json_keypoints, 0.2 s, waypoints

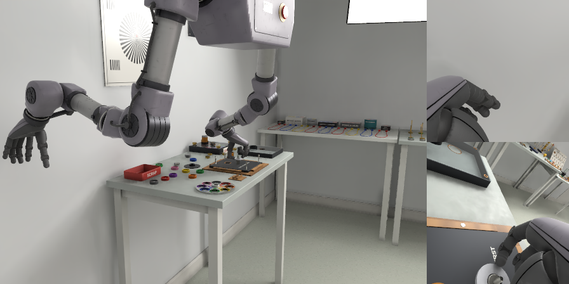R 334 -562 39, 0 1 -100, -58 -82 -1, 23, tips 15 20 108, 23 72 110, 5 45 64, -12 42 58, -27 39 52. L 511 317 190, 0 0 -100, -100 0 0, 96, tips 15 12 123, 26 -105 124, 5 -106 125, -16 -106 122, -40 -102 103. Base. Camera -478 850 434, 55 -81 -19, -83 -56 0
{"right": {"points": [334.1, -562.5, 158.8, 347.0, -544.1, 39.0, 321.9, -579.5, 38.7], "thumb": [14.9, 19.9, 108.4], "index": [23.2, 71.8, 109.8], "middle": [5.0, 44.8, 64.1], "ring": [-11.6, 41.6, 58.1], "little": [-27.4, 38.6, 52.4]}, "left": {"points": [511.2, 317.4, 310.0, 453.3, 317.4, 190.0, 569.3, 317.3, 190.0], "thumb": [15.0, 12.0, 123.1], "index": [25.9, -105.4, 124.4], "middle": [5.0, -106.2, 125.3], "ring": [-16.1, -106.3, 121.7], "little": [-39.7, -102.0, 103.2]}, "base": [0.0, 0.0, 0.000]}

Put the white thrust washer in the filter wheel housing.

{"right": {"points": [334.1, -562.5, 152.3, 342.5, -550.4, 32.4, 326.3, -573.3, 32.2], "thumb": [15.4, 24.3, 107.3], "index": [22.7, 67.7, 108.4], "middle": [5.0, 44.3, 64.9], "ring": [-11.4, 40.8, 58.7], "little": [-27.1, 38.2, 53.0]}, "left": {"points": [511.4, 317.5, 310.1, 453.5, 317.4, 190.1, 569.5, 317.4, 190.1]}, "base": [0.0, -0.1, 0.000]}
